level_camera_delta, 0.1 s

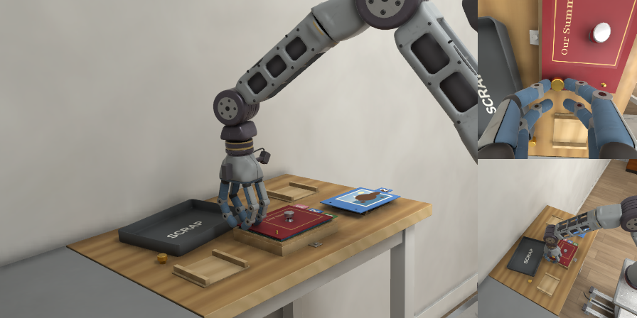R -14 436 1218, 1 100 0, 75 0 -66, 18, tips 18 -16 147, 18 18 147, -18 17 146, -18 -16 147. Base. Camera 492, -1 24 97, 100 6 0

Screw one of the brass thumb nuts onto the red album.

R500500500500502500486t501505498i500491496m500492497r500508497 B500500500
